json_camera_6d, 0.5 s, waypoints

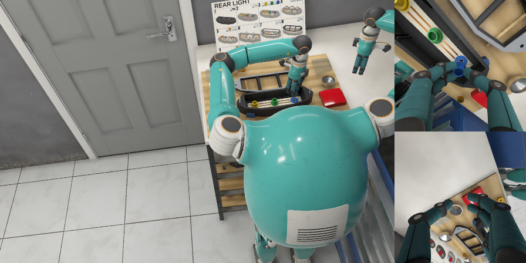R 641 -255 1432, 12 59 79, -40 76 -51, 27, tips 0 -23 145, 12 21 147, -12 21 146. L 408 -171 1502, 11 62 78, 67 -63 40, 10, tips 0 14 145, 12 -14 146, -12 -13 146. Base. Camera 2099, -12 -60 -79
{"right": {"position": [0.641, -0.255, 1.432], "rotation": [0.907, 0.259, -0.332, -0.403, 0.761, -0.508], "gripper": 0.027, "thumb": [0.000, -0.023, 0.145], "index": [0.012, 0.021, 0.147], "middle": [-0.012, 0.021, 0.146]}, "left": {"position": [0.408, -0.171, 1.502], "rotation": [-0.737, -0.473, 0.483, 0.667, -0.626, 0.404], "gripper": 0.010, "thumb": [0.000, 0.014, 0.145], "index": [0.012, -0.014, 0.146], "middle": [-0.012, -0.013, 0.146]}, "base": [0.000, 0.000, 0.000]}

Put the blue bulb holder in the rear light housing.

{"right": {"position": [0.640, -0.254, 1.432], "rotation": [0.907, 0.259, -0.332, -0.404, 0.761, -0.508], "gripper": 0.027, "thumb": [0.000, -0.022, 0.145], "index": [0.012, 0.021, 0.147], "middle": [-0.012, 0.021, 0.146]}, "left": {"position": [0.412, -0.163, 1.515], "rotation": [-0.744, -0.465, 0.480, 0.657, -0.639, 0.400], "gripper": 0.000, "thumb": [0.000, 0.005, 0.141], "index": [0.012, -0.005, 0.143], "middle": [-0.012, -0.006, 0.144]}, "base": [0.000, 0.000, 0.000]}
